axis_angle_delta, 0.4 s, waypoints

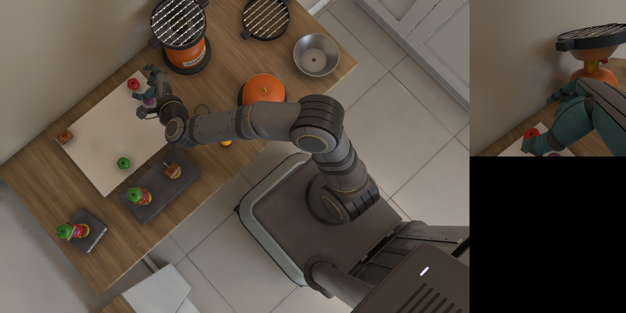R 599 188 95, 71 42 -57, 50 -86 0, 42, tips 13 2 105, 13 77 105, 5 36 62. Base. Camera 182 243 1084, 12 -11 -99, -66 -75 0

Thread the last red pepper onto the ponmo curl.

position: -0.9 -0.8 -3.1; rotation: 0.02 -0.15 -0.99 5.4; gripper: 4.1; thumb: 0.0 0.0 0.0; index: 0.0 -0.1 0.0; middle: 0.0 0.0 -0.1
base: 0.0 0.1 0.0
